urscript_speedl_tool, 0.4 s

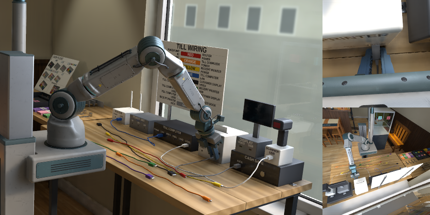R 270 555 1833, 37 88 30, 63 0 -78, 15. Base. Camera 1410, 1 19 98, 100 -7 0

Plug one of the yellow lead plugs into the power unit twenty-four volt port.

speedl(in_tool([0.000, 0.001, 0.000, 0.00, 0.00, 0.01]), a=5)
rq_move(190)
set_base([-0.001, 0.000, 0.000])
